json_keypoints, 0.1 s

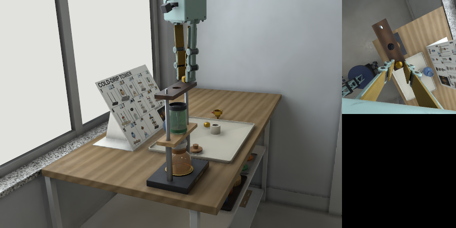R 893 157 332, 0 0 -100, 84 -55 0, 36. Camera 482 1164 546, 40 -86 -31, -91 -41 -3
{"arm": {"points": [893.2, 156.7, 451.6, 869.5, 172.1, 331.6, 916.6, 141.1, 331.6]}}

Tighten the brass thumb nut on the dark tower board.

{"arm": {"points": [893.2, 156.8, 451.7, 865.5, 162.9, 331.7, 920.6, 150.3, 331.7]}}
